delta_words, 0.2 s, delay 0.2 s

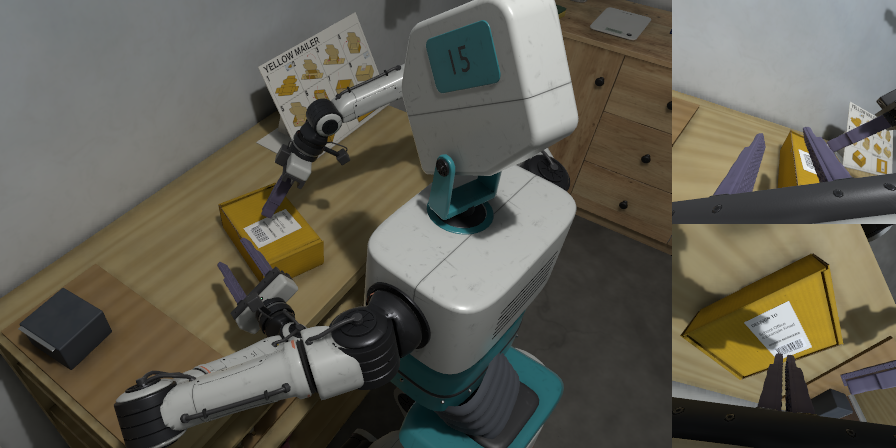R -149 890 945, -49 85 -16, 1 -18 -98, 6. L -207 892 805, -51 4 86, 69 -57 44, 60. Base. Camera 1025, 0 70 71, 100 0 0

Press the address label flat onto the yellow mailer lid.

R right 63 up 38 away 37 tipaway 0 open 56 L left 37 up 15 near 8 tipaway 0 B500500500
